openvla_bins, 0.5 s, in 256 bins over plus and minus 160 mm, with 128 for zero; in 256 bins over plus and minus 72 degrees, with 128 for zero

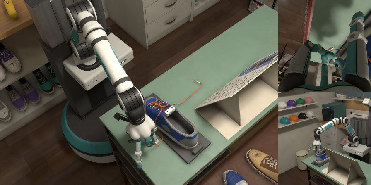R 25 194 1152, 21 68 70, 97 -20 -10, 3, tips 0 -8 133, 100 -32 140, 7 9 134, -6 7 133, -94 -31 143. Base. Camera 1114, -8 -58 -81

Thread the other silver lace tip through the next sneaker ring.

146 76 99 94 117 89 0 128 128 128 128 128 128 128 128 128 128 128 128 128 128 128 128 128 128
